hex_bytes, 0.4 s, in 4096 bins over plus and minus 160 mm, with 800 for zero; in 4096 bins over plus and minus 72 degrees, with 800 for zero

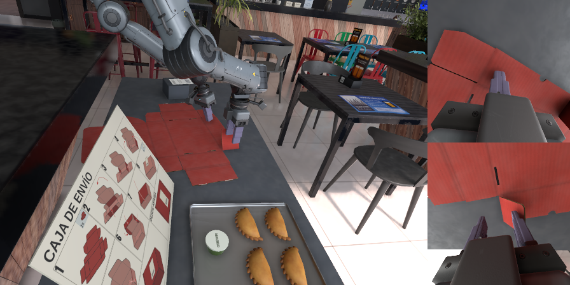R 133 497 814, 0 100 0, -35 0 94, 50. L 46 548 1034, 32 95 4, 64 -19 -75, 0. Base. Camera 566, 7 55 83, 99 -12 0

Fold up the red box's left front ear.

7FE8F5A2D80080080076880C8087F1800800800FD2800800800
